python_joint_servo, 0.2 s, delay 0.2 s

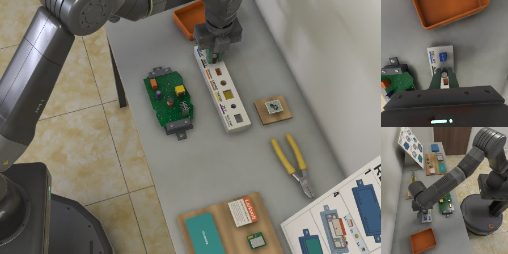R joints -39 57 52 1 71 116, 609 362 42, -2 0 -100, 97 22 -2, 16. Torso joints 376. Camera 446 -437 1091, 7 49 -87, 100 -9 3
arm.servo_j([-0.677, 0.991, 0.914, 0.014, 1.248, 2.018])
arm.gripper.move(0.016)
torso.move(0.376)

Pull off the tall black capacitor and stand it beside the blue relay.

arm.servo_j([-0.676, 0.996, 0.910, 0.014, 1.250, 2.018])
arm.gripper.move(0.031)
